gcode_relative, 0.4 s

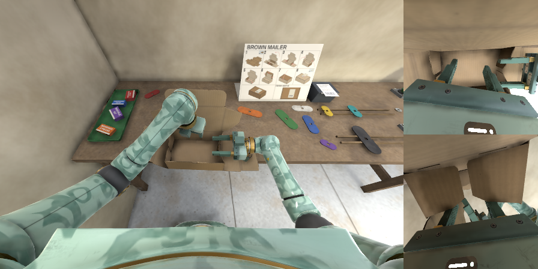R 435 -56 79, 6 99 -12, -100 6 -3, 61. L 470 37 124, 30 -9 -95, -30 -95 0, 60. Base. Head 0 54. Camera 143 0 567, 58 0 -81, 0 -100 0

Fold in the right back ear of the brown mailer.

T1 G91 G1 X0.0 Y0.0 Z0.0 A0.0 B0.0 C0.0 S62.8
T2 G91 G1 X75.4 Y-26.8 Z32.5 A-0.2 B-0.4 C-0.2 S59.9
